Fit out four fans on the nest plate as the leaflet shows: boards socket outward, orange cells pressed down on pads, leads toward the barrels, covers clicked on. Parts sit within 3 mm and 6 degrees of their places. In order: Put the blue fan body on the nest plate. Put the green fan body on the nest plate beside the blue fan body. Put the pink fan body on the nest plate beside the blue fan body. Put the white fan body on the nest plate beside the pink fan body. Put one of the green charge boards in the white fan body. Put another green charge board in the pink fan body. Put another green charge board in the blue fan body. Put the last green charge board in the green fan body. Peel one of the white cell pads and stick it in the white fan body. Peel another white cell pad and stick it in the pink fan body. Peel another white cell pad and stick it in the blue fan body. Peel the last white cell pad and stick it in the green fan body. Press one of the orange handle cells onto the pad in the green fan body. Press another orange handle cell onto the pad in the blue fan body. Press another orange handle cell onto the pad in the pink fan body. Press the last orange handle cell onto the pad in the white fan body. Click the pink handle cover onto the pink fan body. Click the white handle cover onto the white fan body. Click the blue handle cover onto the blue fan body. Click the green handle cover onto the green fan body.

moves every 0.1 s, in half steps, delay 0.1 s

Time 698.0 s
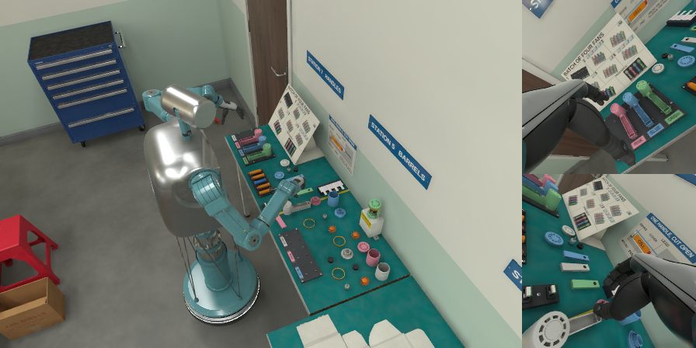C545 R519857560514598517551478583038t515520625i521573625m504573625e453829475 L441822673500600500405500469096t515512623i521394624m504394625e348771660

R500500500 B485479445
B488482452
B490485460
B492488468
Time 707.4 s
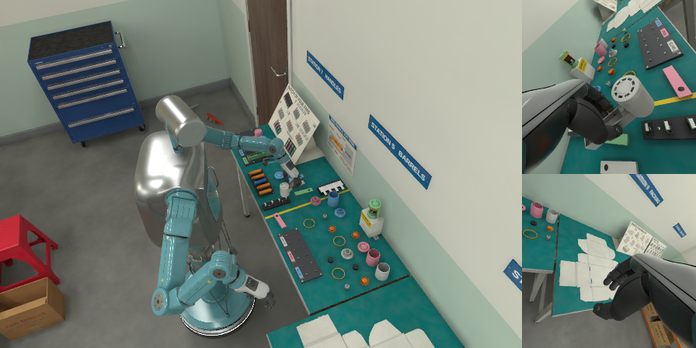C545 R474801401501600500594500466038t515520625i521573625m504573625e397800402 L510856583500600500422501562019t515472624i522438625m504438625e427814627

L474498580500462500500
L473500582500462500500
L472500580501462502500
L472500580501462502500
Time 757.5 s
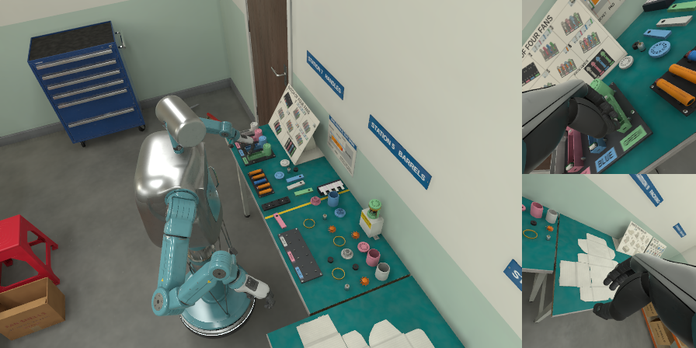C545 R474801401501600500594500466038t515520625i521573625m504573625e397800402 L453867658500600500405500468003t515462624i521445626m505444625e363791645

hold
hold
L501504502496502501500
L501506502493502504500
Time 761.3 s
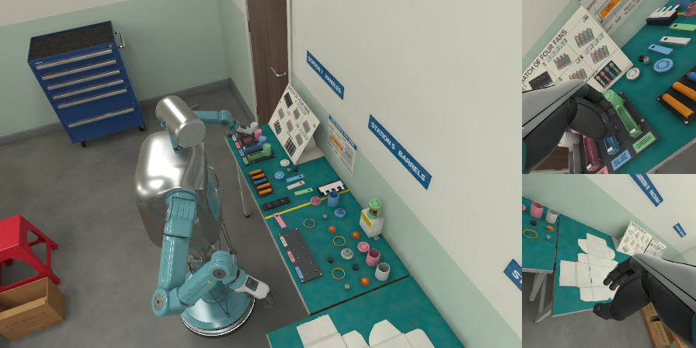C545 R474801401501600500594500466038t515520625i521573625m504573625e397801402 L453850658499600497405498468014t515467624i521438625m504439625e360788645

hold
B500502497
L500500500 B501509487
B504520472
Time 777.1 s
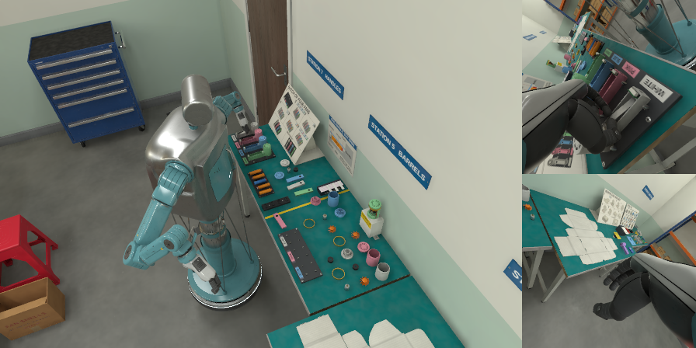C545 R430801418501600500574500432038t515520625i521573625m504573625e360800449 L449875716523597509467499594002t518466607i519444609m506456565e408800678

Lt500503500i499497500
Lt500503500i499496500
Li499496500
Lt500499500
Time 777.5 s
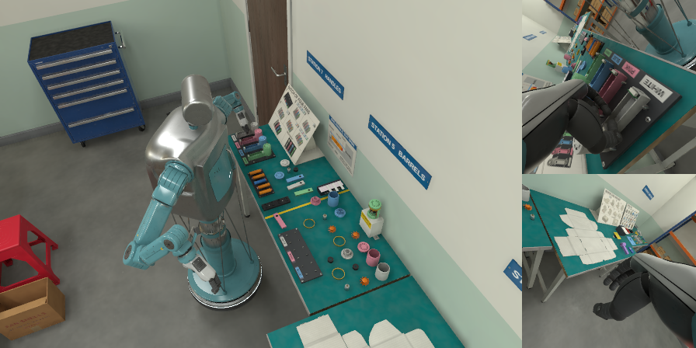C545 R430801418501600500574500432038t515520625i521573625m504573625e360800449 L449875716523597509467499594006t518469606i518440608m506456565e408800678

L501496502t500499500i500498500
L500486500
L500476500i500499500m500501504
L498472501m500500506
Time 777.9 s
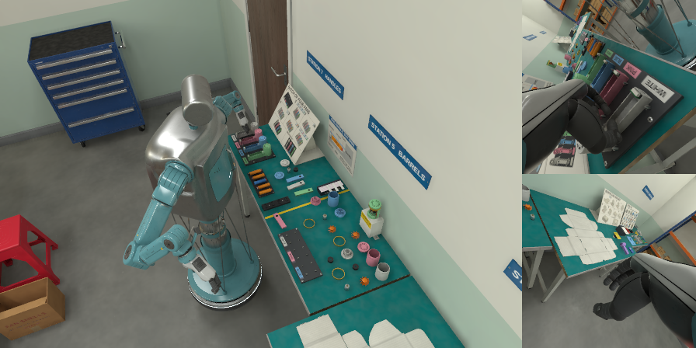C545 R430801418501600500574500432038t515520625i521573625m504573625e360800449 L449872716523597509467499594007t518469606i518438608m506456566e406799678

L500476500m500501507
Li500500499m500500505
L500496500m500500502
Lm500500502
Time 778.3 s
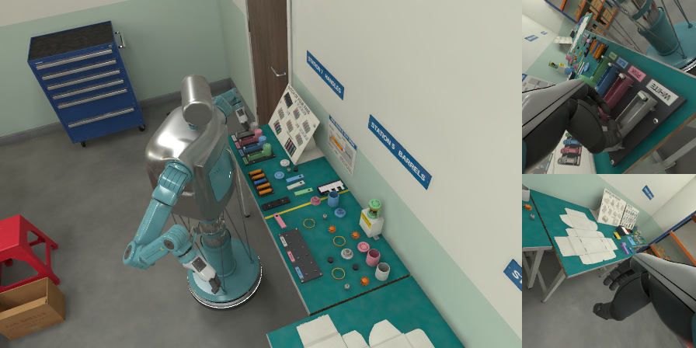C545 R430801418501600500574500432038t515520625i521573625m504573625e360800449 L449869716523597509467499594007t518469606i518437608m506456572e404798678

hold
L506494495500498500500
L515478484500492500500
L528468468500484503500
L545472448498476504500
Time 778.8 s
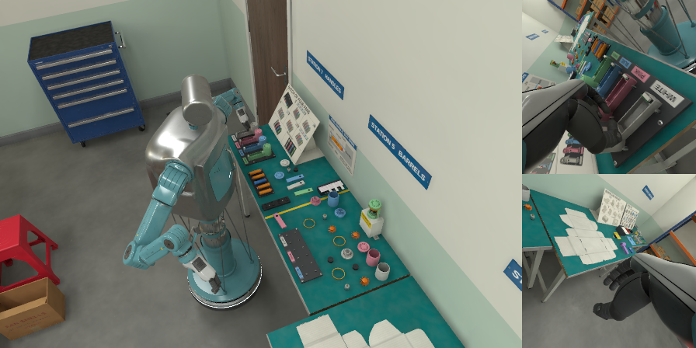C545 R430801418501600500574500432038t515520625i521573625m504573625e360800449 L451866714522597510463499593007t518469606i518437608m506457574e400798676

L560480432497472503500
L568488423497468503500
L571494417497468503500
L573498416497470503500
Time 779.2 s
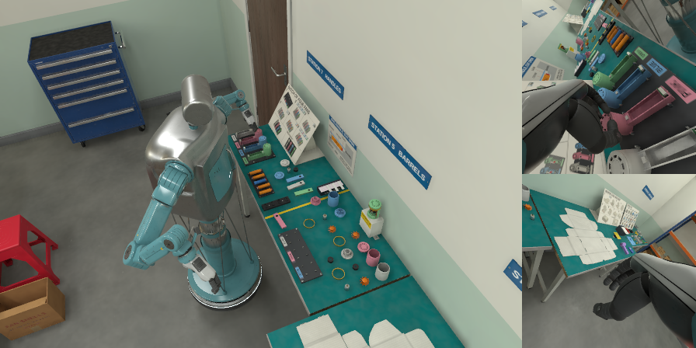C545 R430801418501600500574500432038t515520625i521573625m504573625e360800449 L464862700516598513444498583007t518469606i518437608m506457574e394802669

L576500416496472501500
L576500416496472501500
L574500417494472502500
L574500417494472502500
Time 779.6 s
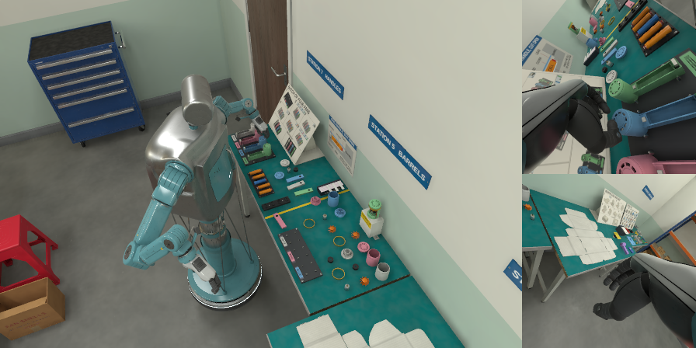C545 R430801418501600500574500432038t515520625i521573625m504573625e360800449 L478862684512598514430498571007t518469606i518437608m506457574e395806666

L574500417496472501500
L574500417496472501500
L571498417496472501500
L572498419496472501500
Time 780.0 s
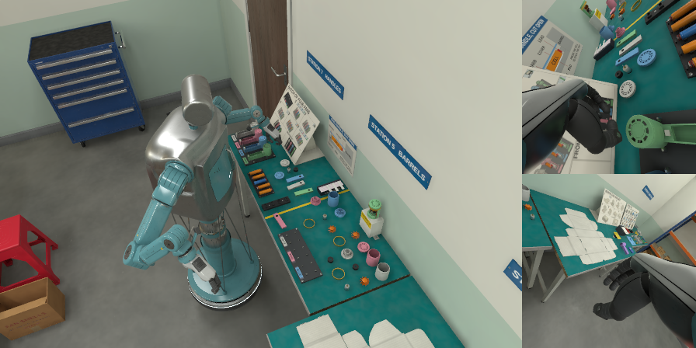C545 R430801418501600500574500432038t515520625i521573625m504573625e360800449 L494862666507599513417499555007t518469606i518437608m506457574e402813664

L572500419496472501500
L574500417496472501500e570554447
L574500417496472501500e574552436
L574498417496474501500e576544432
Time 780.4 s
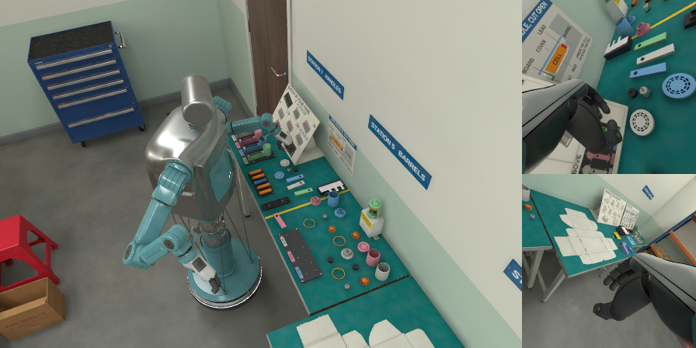C545 R430801418501600500574500432038t515520625i521573625m504573625e360800449 L509862649503599511407499537007t518469606i518437608m506457574e416824655

L572500419496474501500
L572500419496472498500
L572500419496472498500
L573498416496474501500e575508443
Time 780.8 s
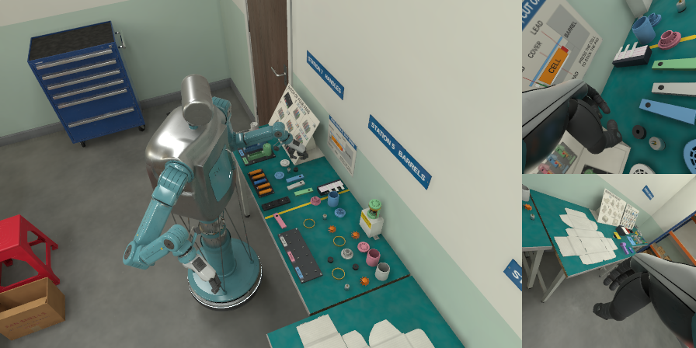C545 R430801418501600500574500432038t515520625i521573625m504573625e360800449 L527862629501600508401500515007t518469606i518437608m506457574e436833636

L571500417496474501500e579496466
L572500419496472498500e579490469
L571504420496470498500e579482466
L569508421496466498500e578478459
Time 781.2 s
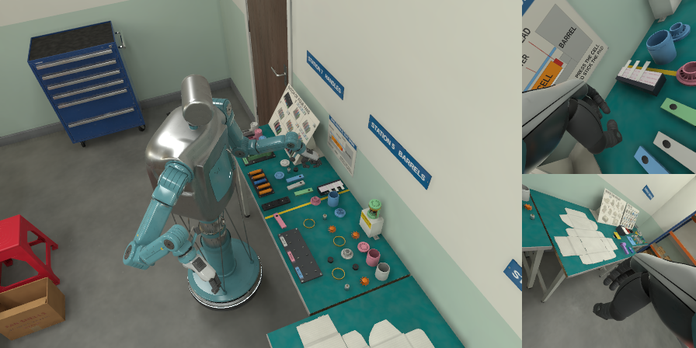C545 R430801418501600500574500432038t515520625i521573625m504573625e360800449 L543862611499600505400499494007t518469606i518437608m506457574e454831628

L566514427495468497500e574474457
L559524431495472497500e569470467
L545532448496478498500e557470480
L526534472496484498500t500501500e533480490
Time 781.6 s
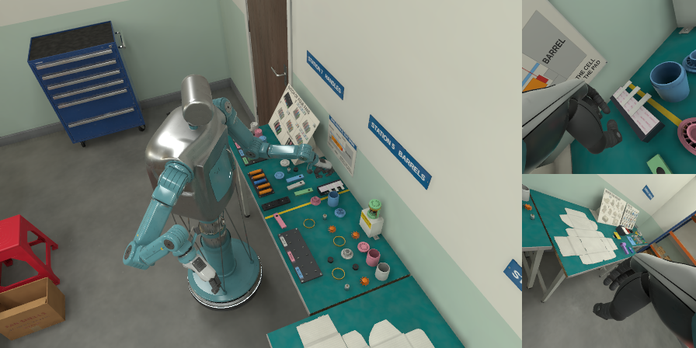C545 R430801418501600500574500432038t515520625i521573625m504573625e360800449 L556866596499600502404500472007t518469606i518437608m506457574e469824621

L512528490496490498500e512492492
L503514497e502500496
Le497502500
hold
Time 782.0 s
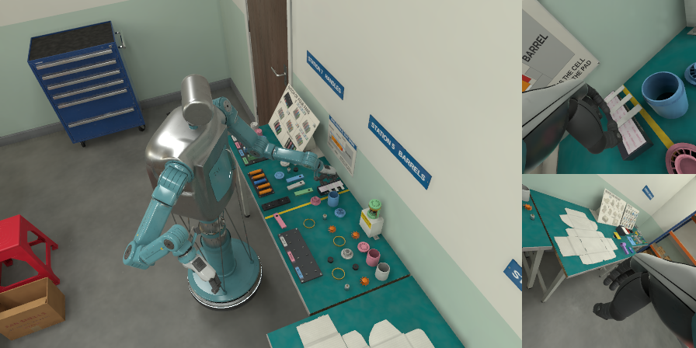C545 R430801418501600500574500432038t515520625i521573625m504573625e360800449 L559871594500600500406500466007t518469606i518437608m506457574e471823620

hold
L500504500
L500508500
L499510498
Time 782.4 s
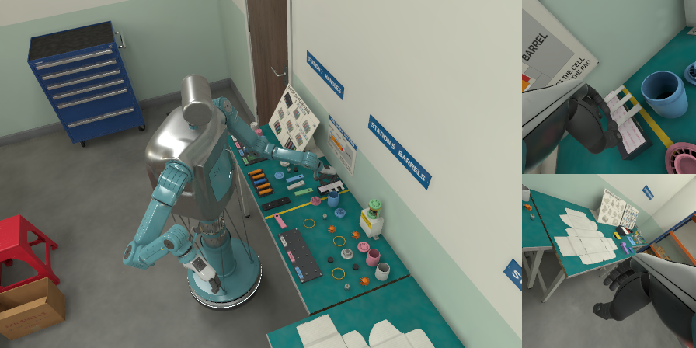C545 R430801418501600500574500432038t515520625i521573625m504573625e360800449 L559872594500600500406500466007t518470606i518437608m506457574e470823620

L498512501
L498512501
L500512500
L500512500
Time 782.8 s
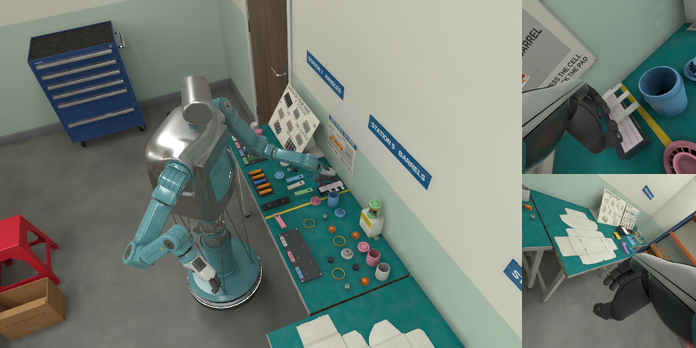C545 R430801418501600500574500432038t515520625i521573625m504573625e360800449 L559874594500600500406500466007t518470606i518437608m506457574e470824619

L500512500502500499500
L500512500
L499512498e502498506
L500510500
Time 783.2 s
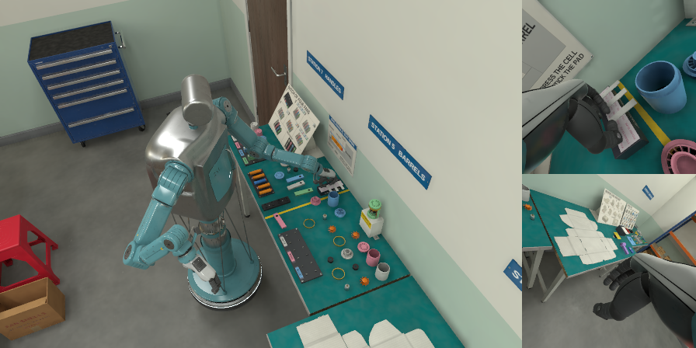C545 R430801418501600500574500432038t515520625i521573625m504573625e360800449 L559876594500600501406501466007t518470606i518437608m506457574e470824619

L501510502
L500506500
L500500500i500499501
hold
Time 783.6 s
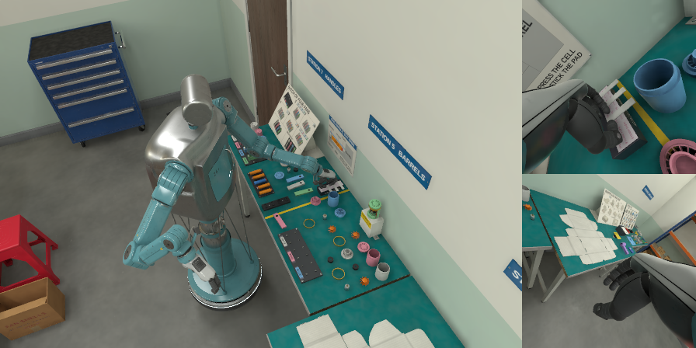C545 R430801418501600500574500432038t515520625i521573625m504573625e360800449 L559877594501600500406501466007t518470606i518438607m506457574e470823620

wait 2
Li499499501
hold
Lt500496500i500504500
Lt500495500i501505500
hold
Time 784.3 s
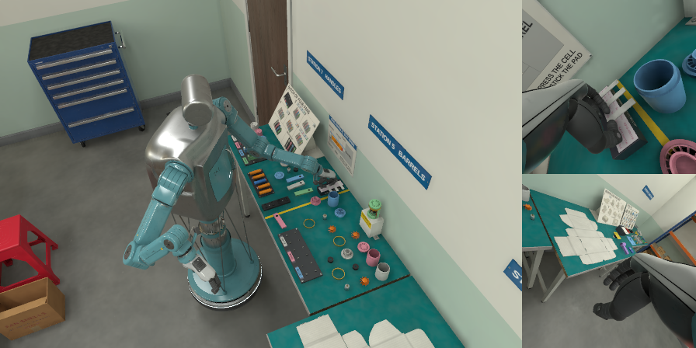C545 R430801418501600500574500432038t515520625i521573625m504573625e360800449 L559877594501600500406501466004t518467606i518440608m506457574e470823620

Lt500501500i501505500
Lt500502500i500505500
Li500505500
Li500505500
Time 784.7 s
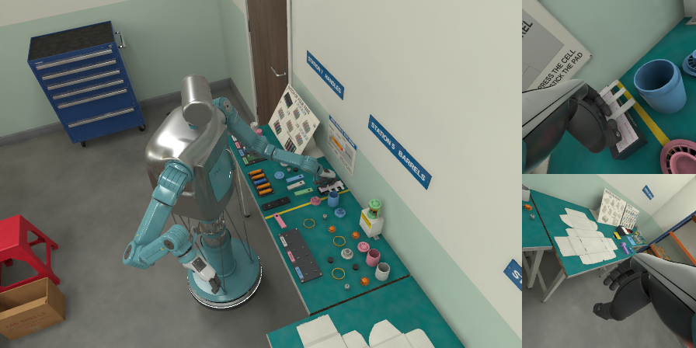C545 R430801418501600500574500432038t515520625i521573625m504573625e360800449 L559877594501600500406501466003t518468607i519445608m506457574e470823620

Lt500499499i500501499
Lt500496498i500502498m500500498
Lm500500497
Li501504498m500500497
Lm500500497
